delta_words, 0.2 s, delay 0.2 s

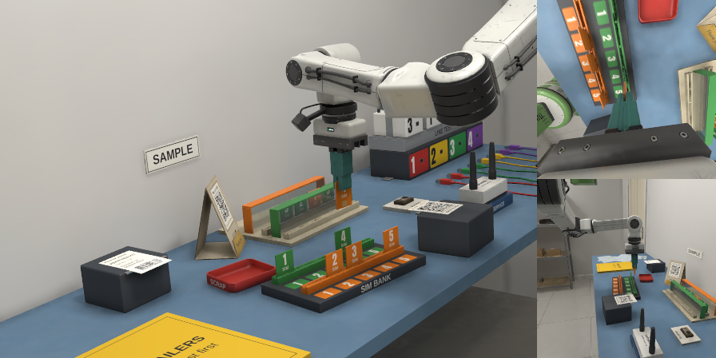R 105 443 1643, -1 100 0, -69 -1 72, 2. Base. Camera 607, -2 25 97, 100 8 0

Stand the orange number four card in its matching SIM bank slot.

R right 41 down 45 near 60 cw 1 close 1 B500500500
